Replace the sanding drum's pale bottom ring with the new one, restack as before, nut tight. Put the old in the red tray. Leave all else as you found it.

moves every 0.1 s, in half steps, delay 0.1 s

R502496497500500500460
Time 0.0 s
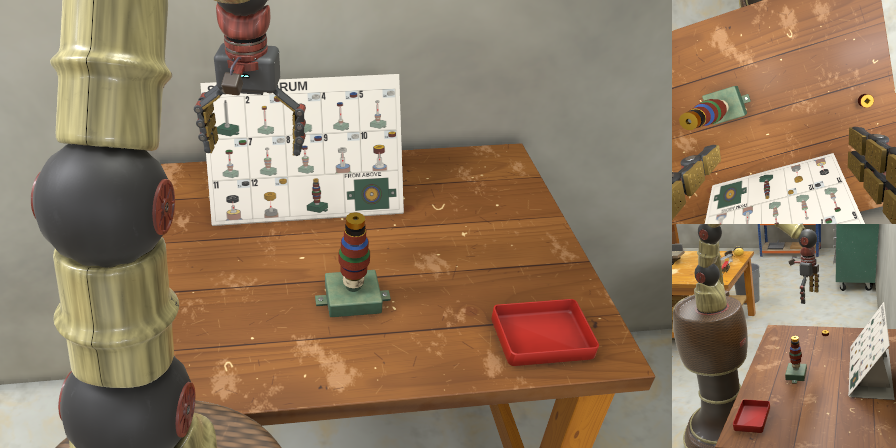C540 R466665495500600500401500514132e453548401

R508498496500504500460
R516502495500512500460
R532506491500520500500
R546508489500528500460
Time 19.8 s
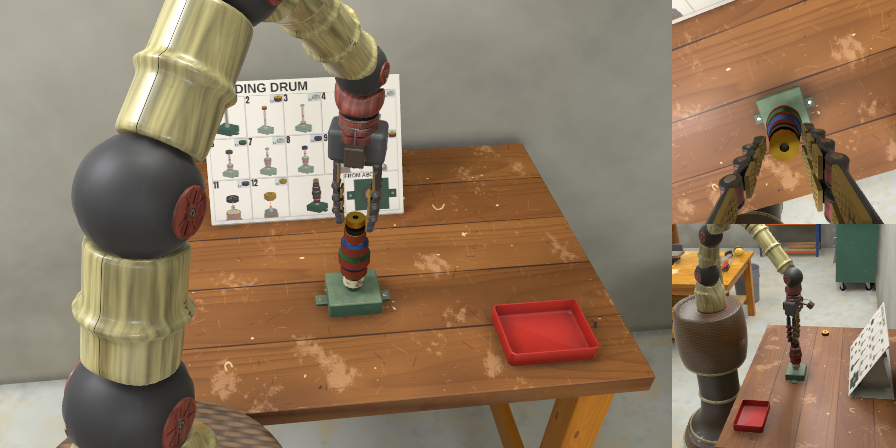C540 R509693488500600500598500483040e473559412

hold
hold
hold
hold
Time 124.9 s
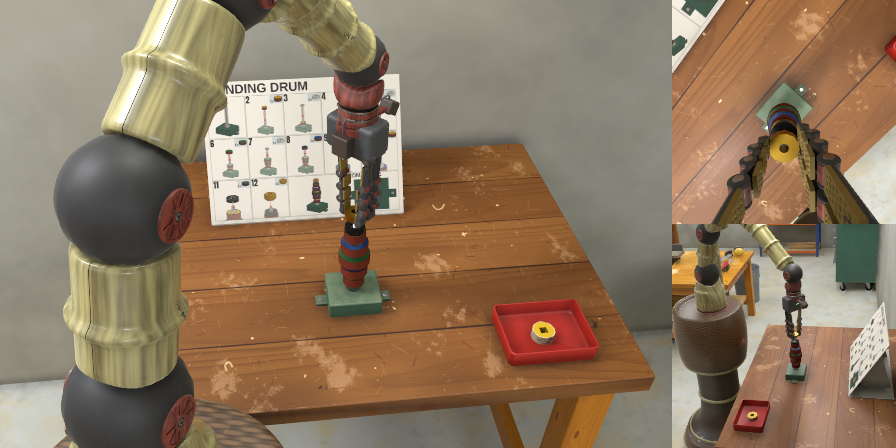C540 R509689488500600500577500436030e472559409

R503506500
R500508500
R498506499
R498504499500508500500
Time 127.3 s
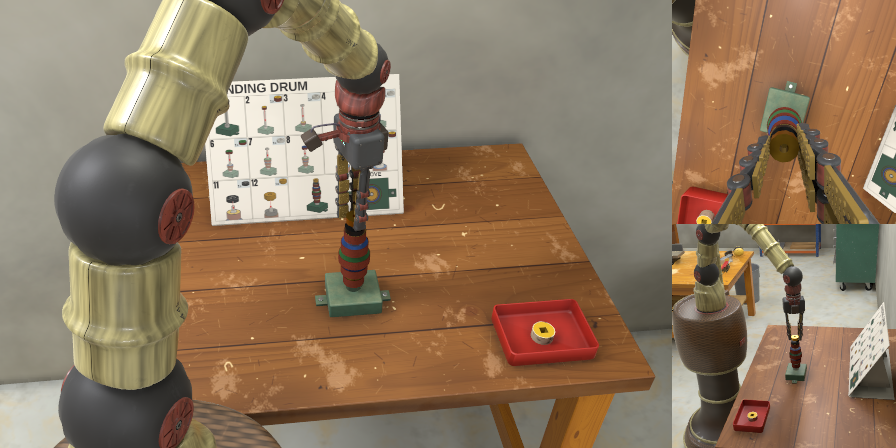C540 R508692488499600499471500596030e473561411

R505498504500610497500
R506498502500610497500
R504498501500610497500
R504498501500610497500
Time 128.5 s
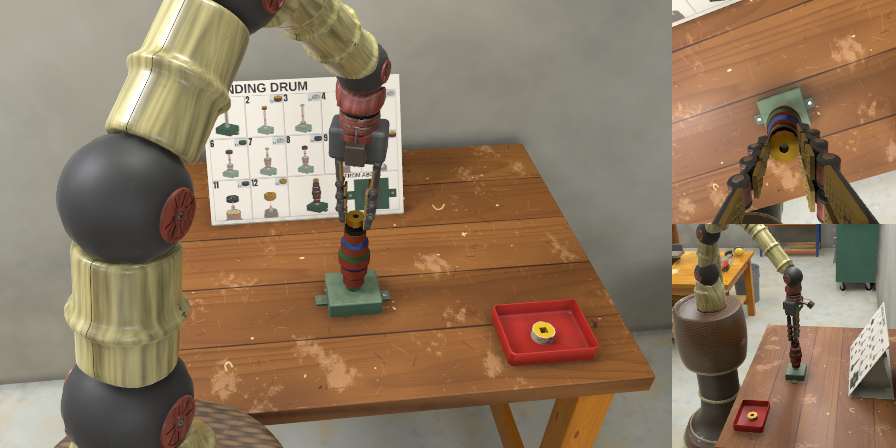C540 R509692488499600500598501483030e473561411

R501500498500500500511
hold
hold
R500498497
hold
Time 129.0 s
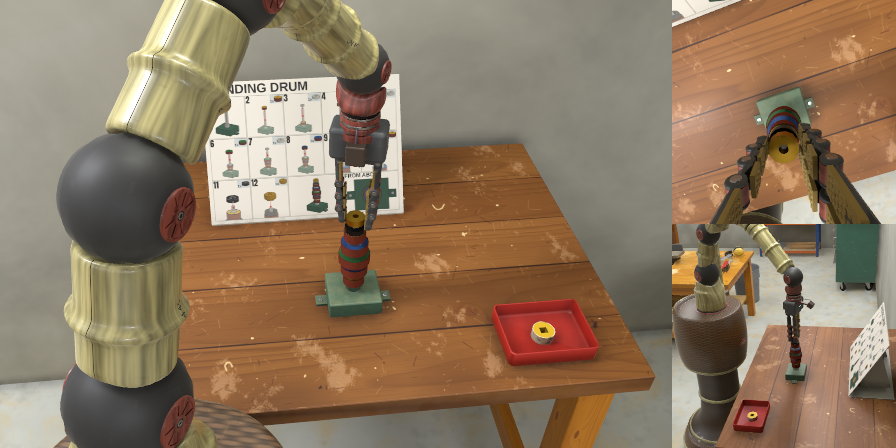C540 R509693488499600500598501483037e473561411

hold
R498496496501476498500
R500498497501434498500
R498498499500404500500
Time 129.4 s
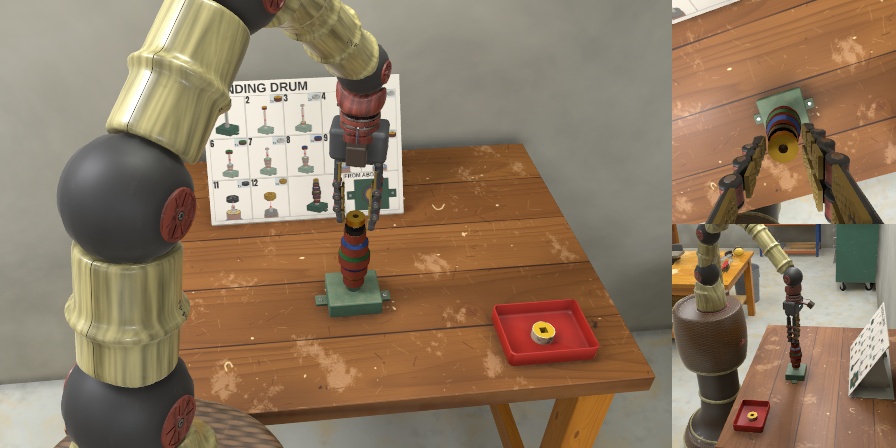C540 R509693488500600500599500490041e473561411

R498496499500394500500
R498496499500394500500
R498496496500394500500
R498496496500392500500
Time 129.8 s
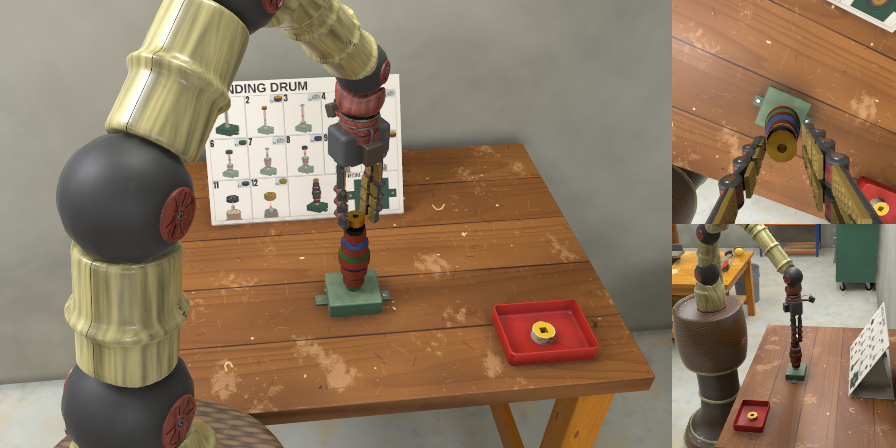C540 R509693488500600500579500561041e473561411

R500496497500392500500
R500498497500394500500
R500498497500394500500
R498496499500394500500
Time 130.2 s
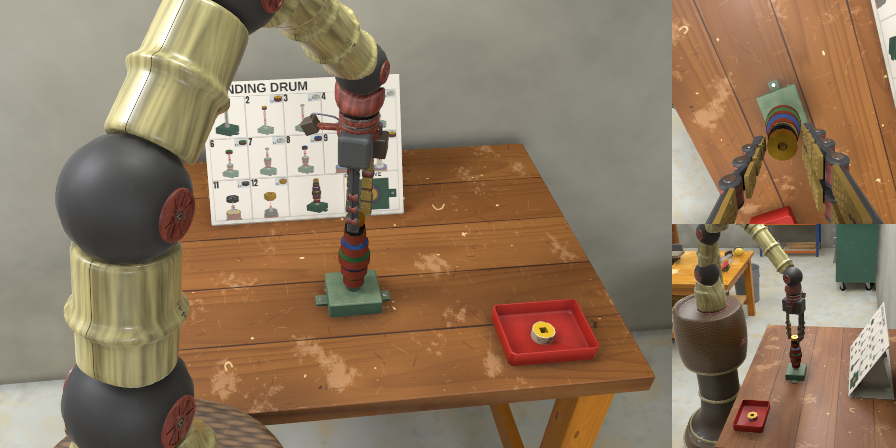C540 R509693488500600500511500599041e473561411

R498496499500394500500
R500496497500394500500
R500498497500392500500
R500498497500392500500
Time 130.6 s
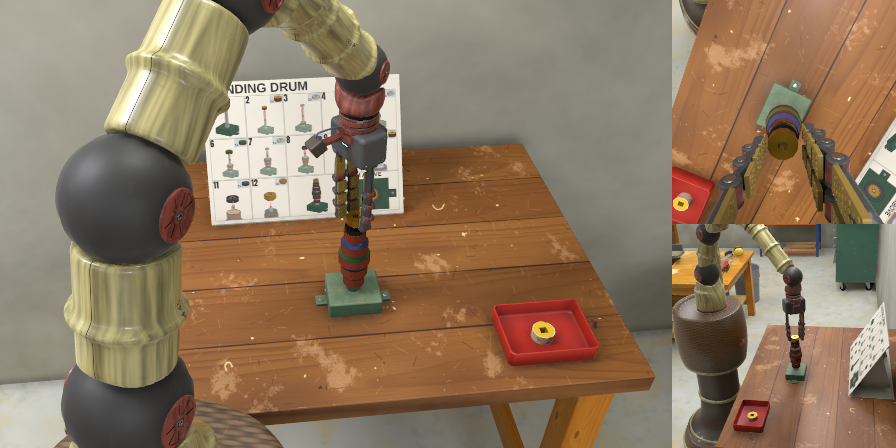C540 R509693488500600500436500577041e473561410

R497496498500394500500
R497496498500394500500
R498496499500394500500
R500498497500394500500
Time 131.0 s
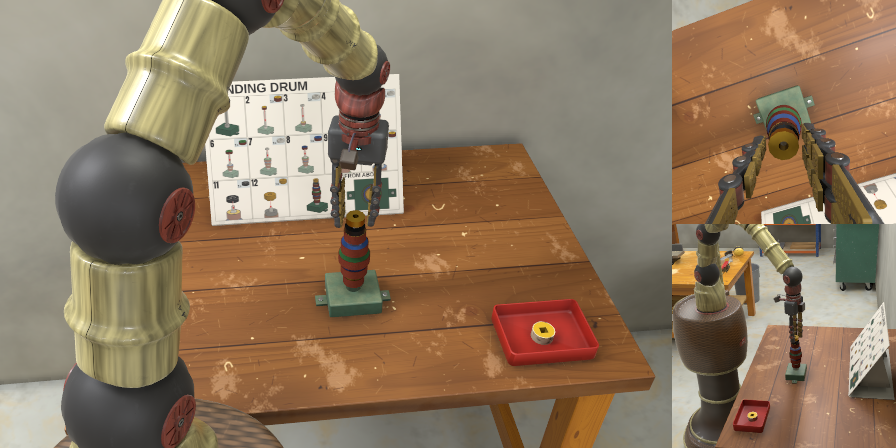C540 R509693488500600500400500507041e473561410

R500496497500392500500
R500496497500392500500
R498496499500394500500
R498498499500394500500
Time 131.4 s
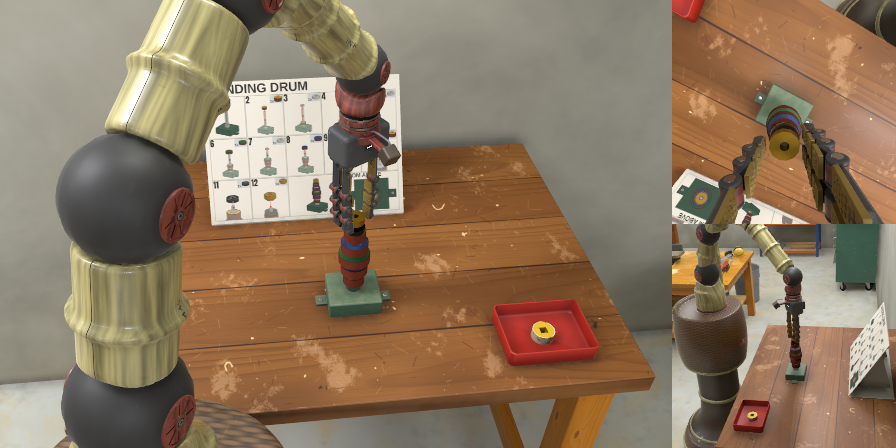C540 R509693488500600500426500433041e473561411

R498498499500394500500
R498496496500394500500
R498496496500394500500
R500496497502416501500
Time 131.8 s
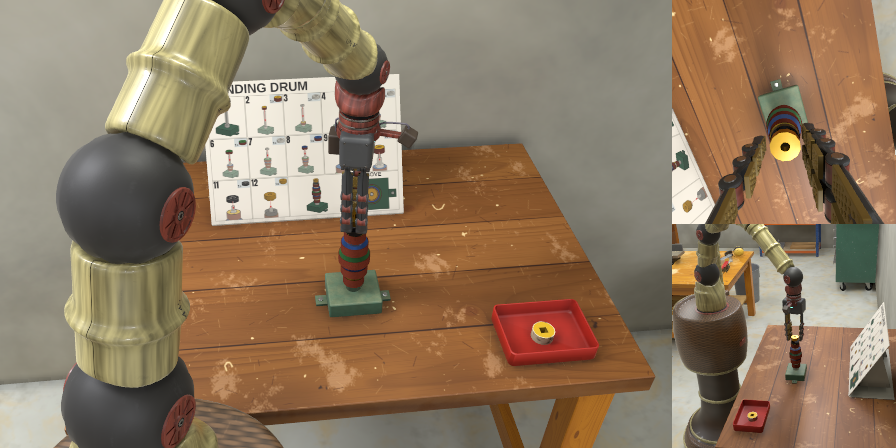C540 R509693488500600499497499400041e473561411

R500498497502460501500
R500498497500490500500
hold
R498496499500502500483
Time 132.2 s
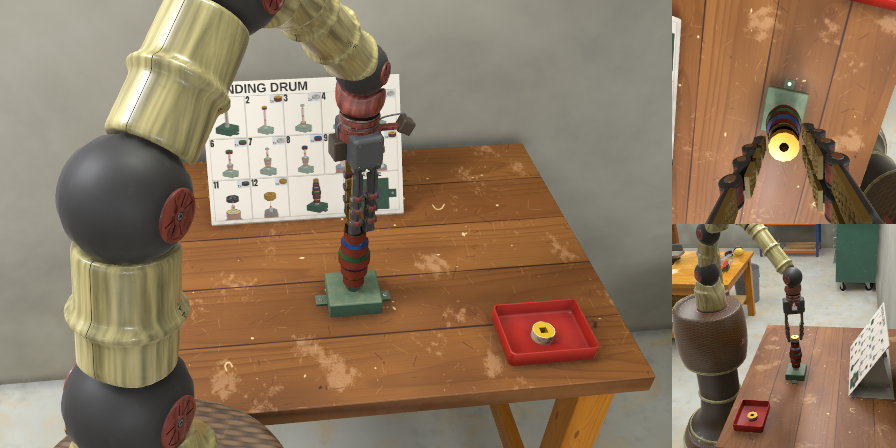C540 R509693488500600500535500406041e473561411

hold
hold
hold
hold
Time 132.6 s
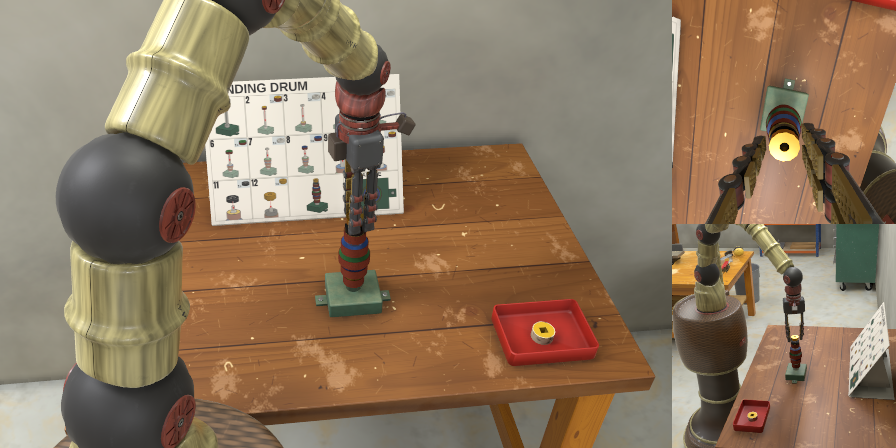C540 R509693488500600500534500406041e473561411

hold
hold
hold
hold
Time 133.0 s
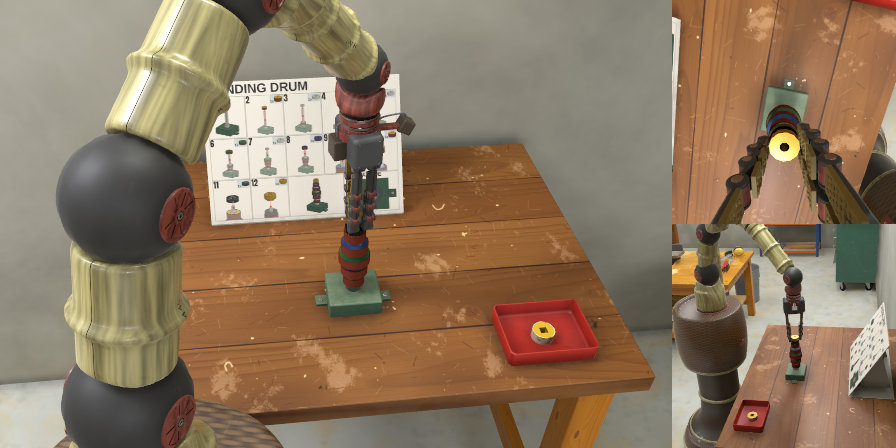C540 R509693488499600500534500406032e473561411

R500496497500498500490
R500496497500524500500
R500496497501566498500
R500496497501596498500
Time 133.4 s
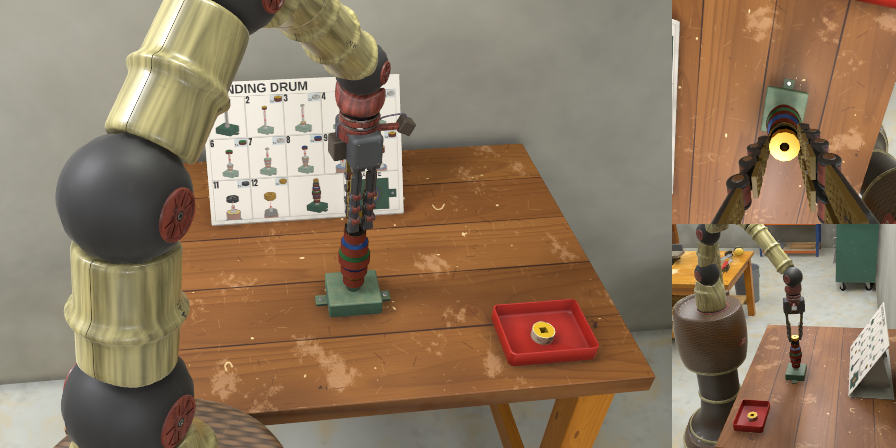C540 R509693488499600500527500404031e473561411

R498496499500606500500
R498496499500608500500
R498496499500606500500
R498496499500606500500
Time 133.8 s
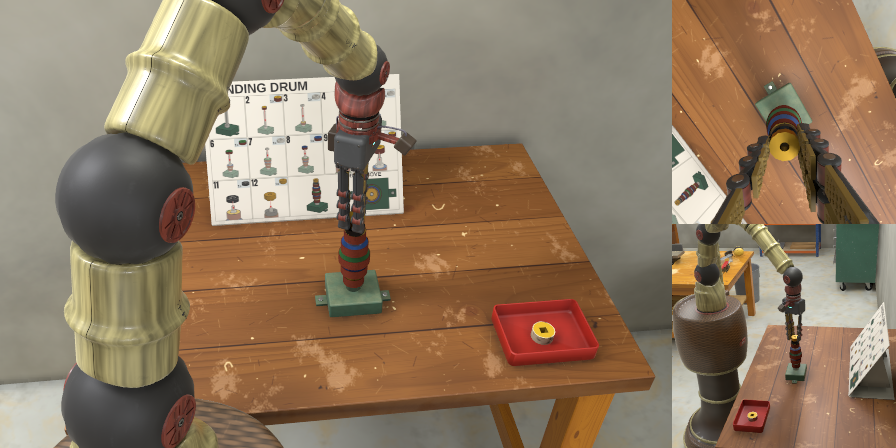C540 R509693488500600500454500411031e473561410

R497496498500608500500
R497496498500608500500
R497496498500606500500
R497496498501606498500
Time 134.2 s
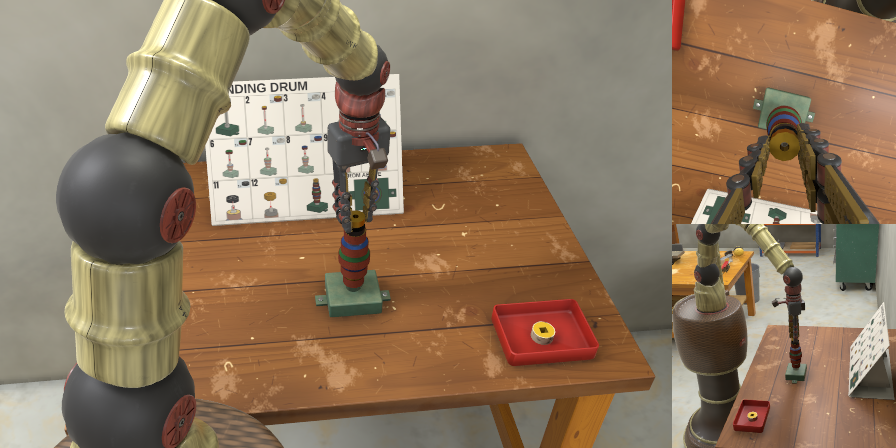C540 R509693488500600500404500472031e473561411

R497496498501608498500
R497496498500608500500
R497496498500606500500
R497496498500606500500
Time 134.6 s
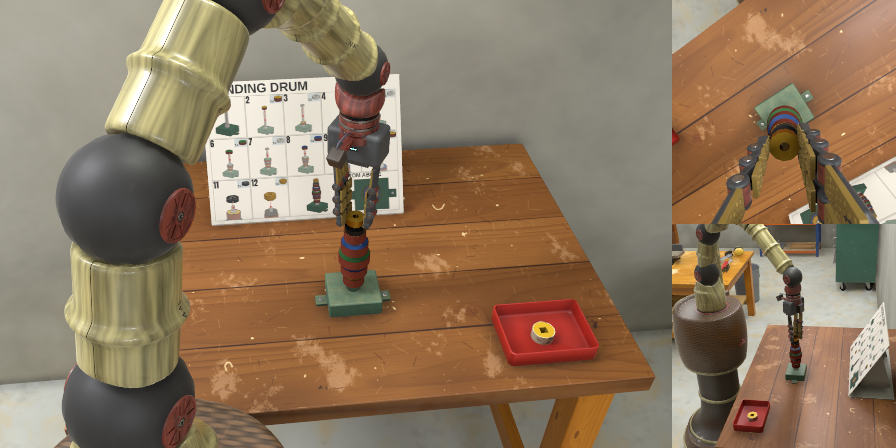C540 R509693488500600500413500550031e473561410

R497496500500608500500
R497496500501608498500
R497496500501606498500
R497496500500606500500
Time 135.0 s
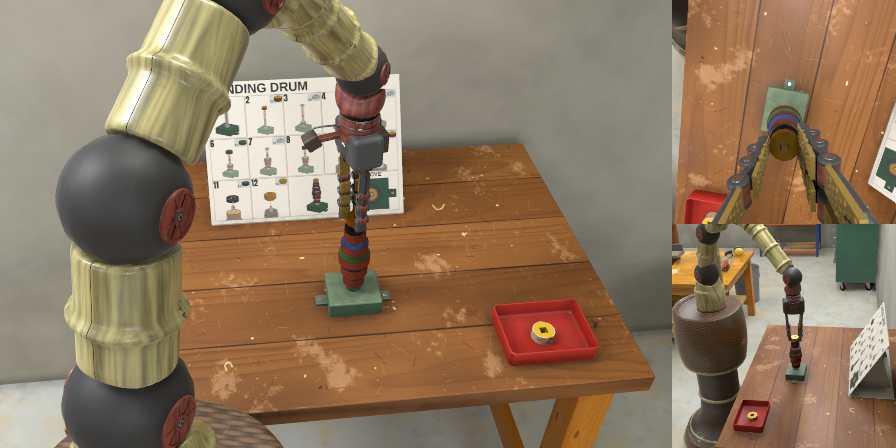C540 R509693488500600500476500597031e473561410

R497496500500608500500
R497496500500608500500
R497496500500606500500
R497496500500606500500
